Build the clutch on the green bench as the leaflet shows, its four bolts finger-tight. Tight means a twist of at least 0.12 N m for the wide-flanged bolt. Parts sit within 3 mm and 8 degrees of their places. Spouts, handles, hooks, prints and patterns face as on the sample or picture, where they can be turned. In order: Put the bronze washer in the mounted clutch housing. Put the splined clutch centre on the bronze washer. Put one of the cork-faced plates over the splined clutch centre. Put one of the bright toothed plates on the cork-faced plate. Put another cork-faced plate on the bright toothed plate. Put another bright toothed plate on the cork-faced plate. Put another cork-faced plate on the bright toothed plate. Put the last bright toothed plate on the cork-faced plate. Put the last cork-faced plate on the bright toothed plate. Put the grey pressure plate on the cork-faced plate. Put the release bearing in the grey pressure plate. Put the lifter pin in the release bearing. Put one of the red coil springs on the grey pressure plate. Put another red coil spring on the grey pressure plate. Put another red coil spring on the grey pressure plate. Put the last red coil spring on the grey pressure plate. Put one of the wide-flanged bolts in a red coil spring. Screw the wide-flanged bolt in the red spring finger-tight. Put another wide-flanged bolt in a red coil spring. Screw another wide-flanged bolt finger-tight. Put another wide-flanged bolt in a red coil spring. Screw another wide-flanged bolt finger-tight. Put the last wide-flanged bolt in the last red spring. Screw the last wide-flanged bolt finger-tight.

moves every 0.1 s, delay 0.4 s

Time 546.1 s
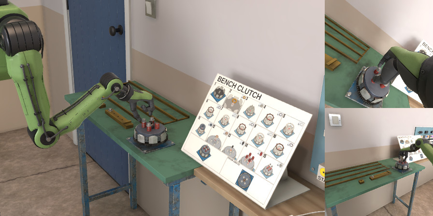C524 R485687661520597513580476555020t516523625i515572625m506543574r490540566e401679608

R499499509500498500500
R495500507500497500500
hold
R499500502t506502500
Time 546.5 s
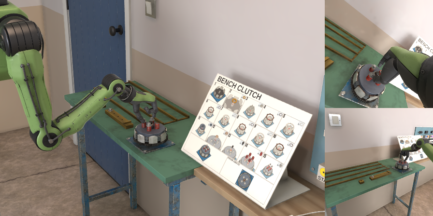C524 R489687658520597513583476551020t515522624i515572625m506543574r490540566e404679604

Rt506503500
Rt507504500
R499501501t508504500
R497501505501499500500t508505500
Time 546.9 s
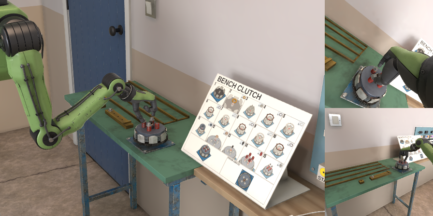C524 R488687660520597513581476553022t511520624i515572625m506543574r490540566e404679607

R495500510501498500500t508505500
R493500506500498500500t508506499
R493501497t504506499
R497501488500502500500t497500500
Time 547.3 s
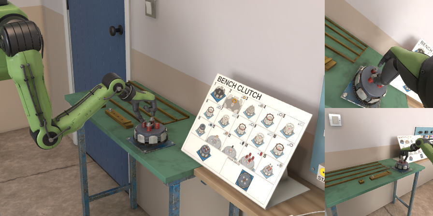C524 R488687660520597513581476553023t512520624i515572625m506543574r490540566e404679607

R505500484501505500500t495498500
R511500489500505500500
R513500498t498498500
R507500506500500500500
